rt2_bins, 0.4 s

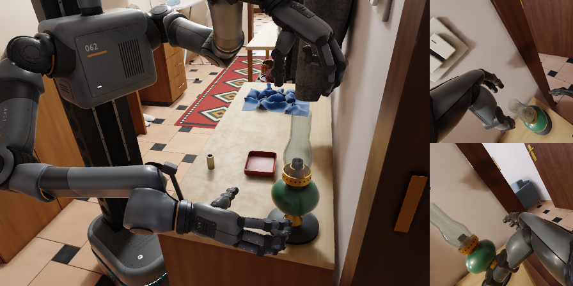R 705 -78 124, 17 95 -26, 99 -17 1, 96, tips 17 -25 117, 31 119 115, 6 122 115, -20 122 112. L 720 35 353, 1 0 -100, -99 -15 -1, 73, tips 17 -2 123, 28 -91 125, 6 -92 125, -13 -40 67. Base. Camera 967 -439 549, -61 60 -52, 73 68 -8

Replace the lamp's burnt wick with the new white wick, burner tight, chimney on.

0 129 134 126 128 128 128 0 128 126 127 128 129 127 128 128 128 128 128 128 128 128 125 128 128 128 81 128 123 128 128 131 128 128 131 128 128 128 128 128 128 128
